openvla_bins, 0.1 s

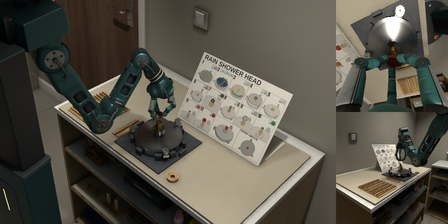R -32 3 1649, -3 79 61, -100 -8 4, 22, tips 0 -18 151, 18 10 152, -17 10 151. Base. Camera 1171, 3 -79 -61

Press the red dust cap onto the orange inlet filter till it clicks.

128 131 129 128 127 128 12 128 128 128 128 128 128 128 128 128 128 128 128
